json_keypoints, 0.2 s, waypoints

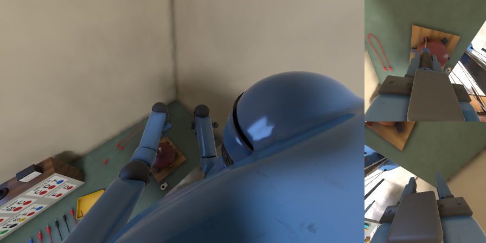R 352 -379 201, 0 0 -100, 75 -66 0, 52. L 485 -223 209, 0 1 -100, -100 -5 0, 30. Base. Camera 86 -44 951, 44 -35 -83, -62 -78 0
{"right": {"points": [352.0, -379.5, 321.2, 325.1, -356.0, 201.2, 379.1, -403.0, 201.2]}, "left": {"points": [485.0, -223.9, 329.0, 460.6, -224.5, 208.9, 510.3, -221.8, 209.1]}, "base": [0.0, 0.0, 0.000]}

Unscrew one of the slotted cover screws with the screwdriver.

{"right": {"points": [352.4, -379.6, 320.9, 325.4, -356.1, 200.9, 379.4, -403.1, 200.9]}, "left": {"points": [483.7, -223.3, 327.6, 465.2, -229.9, 207.5, 502.4, -214.9, 207.7]}, "base": [0.0, 0.1, 0.000]}
